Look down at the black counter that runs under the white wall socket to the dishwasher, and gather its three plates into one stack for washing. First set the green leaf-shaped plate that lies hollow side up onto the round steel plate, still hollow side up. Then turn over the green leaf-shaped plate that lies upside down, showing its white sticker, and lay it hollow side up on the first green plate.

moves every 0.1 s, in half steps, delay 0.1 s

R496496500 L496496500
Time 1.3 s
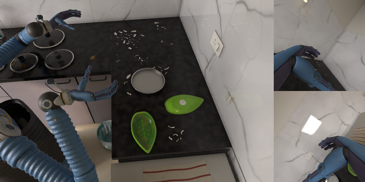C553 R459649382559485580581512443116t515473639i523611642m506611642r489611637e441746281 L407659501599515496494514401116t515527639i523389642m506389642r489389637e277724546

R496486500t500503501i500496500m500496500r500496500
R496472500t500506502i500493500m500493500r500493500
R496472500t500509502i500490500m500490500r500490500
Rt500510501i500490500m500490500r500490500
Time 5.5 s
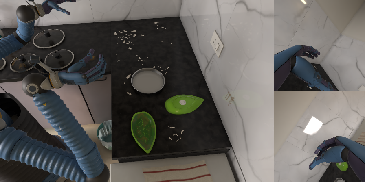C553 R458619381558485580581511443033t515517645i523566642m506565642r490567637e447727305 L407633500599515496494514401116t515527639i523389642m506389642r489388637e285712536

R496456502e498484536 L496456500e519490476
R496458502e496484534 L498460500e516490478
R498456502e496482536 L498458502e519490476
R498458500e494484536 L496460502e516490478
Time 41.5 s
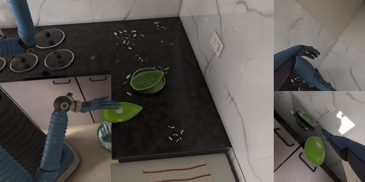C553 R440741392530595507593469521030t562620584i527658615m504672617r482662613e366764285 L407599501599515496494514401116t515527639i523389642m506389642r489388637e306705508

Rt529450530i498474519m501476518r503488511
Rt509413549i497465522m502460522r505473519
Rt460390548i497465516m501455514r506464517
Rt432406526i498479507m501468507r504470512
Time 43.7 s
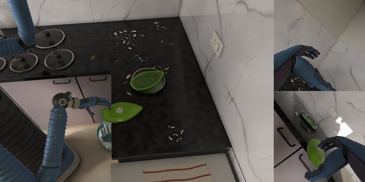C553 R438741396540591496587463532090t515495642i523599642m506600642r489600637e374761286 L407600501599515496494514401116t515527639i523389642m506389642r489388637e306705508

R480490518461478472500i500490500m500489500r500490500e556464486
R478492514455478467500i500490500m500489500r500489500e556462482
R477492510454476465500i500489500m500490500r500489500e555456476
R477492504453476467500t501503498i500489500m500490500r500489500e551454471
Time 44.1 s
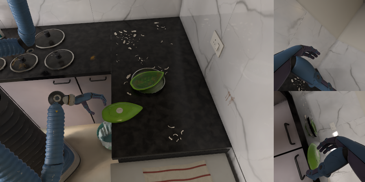C553 R435739399562575478571458556075t514496646i523586643m506586642r489586637e386753282 L407599501599515496494514401116t515527639i523389642m506389642r489388637e306705508

R480494498453476467500t501505499i500489500m500490500r500490500e548450467
R481494494451476467500t500505500i500490500m500489500r500490500e548448463
R481494490452476465500t500507501i500490500m500489500r500489500
R483494488454476465500t500509501i500494500m500495500r500495500
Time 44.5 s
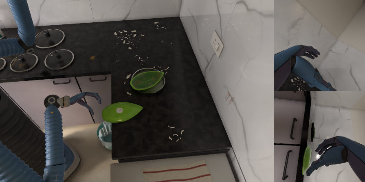C553 R433736398583547469548467581054t515502643i523572643m506572642r489573637e396742275 L407600501599515496494514401116t515527639i523389642m506389642r489388637e306705508

R483494486453476467500t500510501i500496500m500496500r500496500
R486496484451476467500t500511501r500498500
R487500487449476470500t500502500i500496499m500497499e544428465
R489502491446478476500i500499500m500499500e543432474
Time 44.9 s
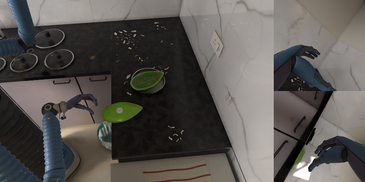C553 R431734395596513475526489596036t515515645i523566643m506566642r489567637e404728267 L407599501599515496494514401116t515527639i523389642m506389642r489388637e306705508

R492506497441482484500t500501500e537448490
R494510503439486489500i500499500
R495516508438490495500t500511501i500495498m500497499
R497516506438492499500t500501500i500501500m500500499
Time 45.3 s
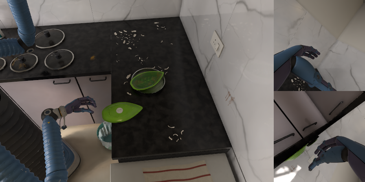C553 R430735396599493487515529594034t515515645i523564642m506566642r489567637e411721267 L407600501599515496494514401116t515527639i523389642m506389642r489388637e306705508

R498516502438492499500t500500499m500501500
R498514498436490499500t500497499
R501514494436490499500
R501514490438492499500
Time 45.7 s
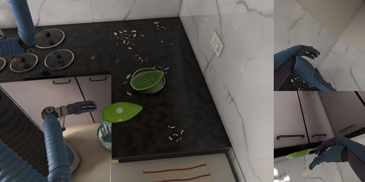C553 R430739396599488498510569571033t515518644i523566642m506566642r489567637e416718270 L407599501599515496494514401116t515527639i523389642m506389642r489388637e306705508

R502514486438492497500
R502514484436492497500
R502512484438492497500
R502512484442494500500
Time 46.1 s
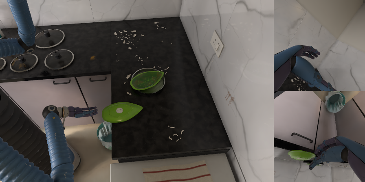C553 R431743394599487511508594533033t515518644i523566642m506566642r489567637e420715272 L407599501599515496494514401116t515527639i523389642m506389642r489388637e306705508

R502510484448494498500
R506508485456494499500
R521504490468496499500
R539502496480498500500
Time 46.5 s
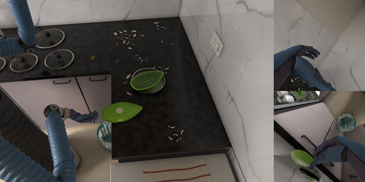C553 R432746391598492520509600497033t515518644i523566642m506566642r489567637e422713274 L407599501599515496494514401116t515527639i523389642m506389642r489388637e306705508

R548500503
R549500507498500500500
R544500507
R534498506
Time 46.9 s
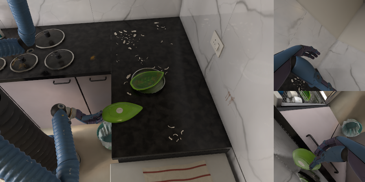C553 R443747392598493521509599491033t515518644i523566642m506566642r489567637e424708274 L407599501599515496494514401116t515527639i523389642m506389642r489388637e306705508

R518496504
hold
hold
hold
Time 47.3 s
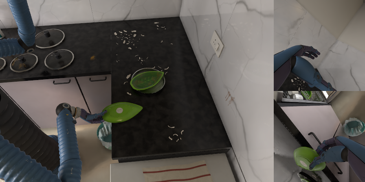C553 R447747393598493521509599491033t515518644i523566642m506566642r489567637e425708274 L407599501599515496494514401116t515527639i523389642m506389642r489388637e306705508

hold
Rt500502500i500498500m500498500r500499500
Rt500505500i500495500m500495500r500495500
Rt500505500i500495500
Rt500505500i500495500m500495500r500495500
Rt500505500i500495500m500495500r500495500
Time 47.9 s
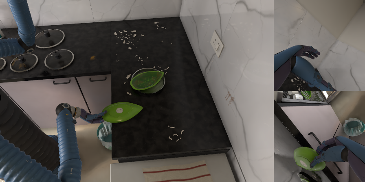C553 R447747393598493521509599491023t515522644i523560642m506561642r489561637e425708274 L407599501599515496494514401116t515527639i523389642m506389642r489388637e306705508

Rt499500500i500495500m500495500r500495500
Rt500499500i500494500m500495500r500495500
Ri500494500m500495500r500495500
Ri500494500m500495500r500495500
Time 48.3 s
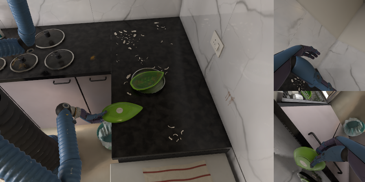C553 R447747393598493521509599491016t515522644i523553643m506554642r489555637e425708274 L407599501599515496494514401116t515527639i523389642m506389642r489388637e306705508

Ri500494500m500495500r500495500
Ri500494500m500495500r500495500
Rm500495500r500495500
Rt500505500i500498498m500499499r500496500
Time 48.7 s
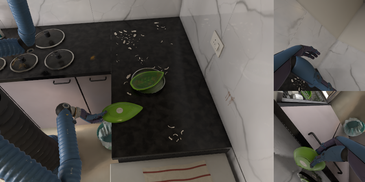C553 R447747393598493521509599491009t515522644i523546643m506547642r489548637e425708274 L407599501599515496494514401116t515527639i523389642m506389642r489388637e306705508

Rt501519499i498492495m500497497r500495500
Rt502534497i496485492m500494496r500495500
Rt503540494i495481490m500491496r501494497
R498494500t503537494i495480489m500492496r501491495
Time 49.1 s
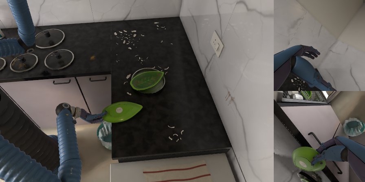C553 R447747393598493521509599491000t515530645i522545642m506545641r489546639e425708274 L407599501599515496494514401116t515527639i523389642m506389642r489388637e306705508

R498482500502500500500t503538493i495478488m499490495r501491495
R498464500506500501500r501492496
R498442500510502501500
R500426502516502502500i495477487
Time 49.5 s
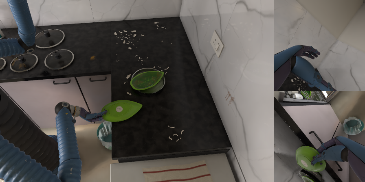C553 R447741393598493520508600495000t515532645i522547643m505545641r490544637e426705273 L407600501599515496494514401116t515527639i523389642m506389642r489388637e306705508

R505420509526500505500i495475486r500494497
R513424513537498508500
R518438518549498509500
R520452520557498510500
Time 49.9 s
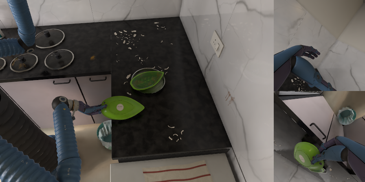C553 R449726395598494519502598521000t516532645i522546643m505545641r490543637e428694269 L407599501599515496494514401116t515527639i523389642m506389642r489388637e306705508

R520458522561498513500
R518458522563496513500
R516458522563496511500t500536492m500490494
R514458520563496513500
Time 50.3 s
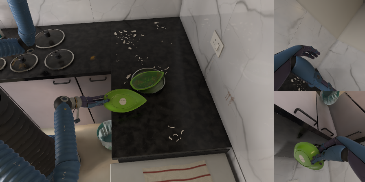C553 R454718400598496517492578562000t516532645i522546643m505545641r489543638e428681262 L407599501599515496494514401116t515527639i523389642m506389642r489388637e306705508

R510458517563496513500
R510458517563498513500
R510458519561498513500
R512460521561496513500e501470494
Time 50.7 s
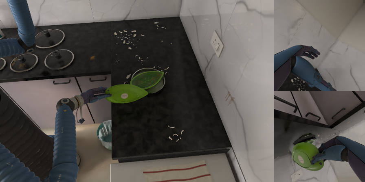C553 R457710404598499517484541590000t516532644i522546643m506545641r489544638e428671258 L407599501599515496494514401116t515527639i523389642m506389642r489388637e306705508

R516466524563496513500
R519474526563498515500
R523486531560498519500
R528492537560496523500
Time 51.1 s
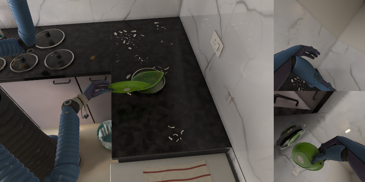C553 R461706410598504520481495598000t516531644i522546643m506545641r489544638e427676258 L407600501599515496494514401116t515527639i523389642m506389642r489388637e306706508

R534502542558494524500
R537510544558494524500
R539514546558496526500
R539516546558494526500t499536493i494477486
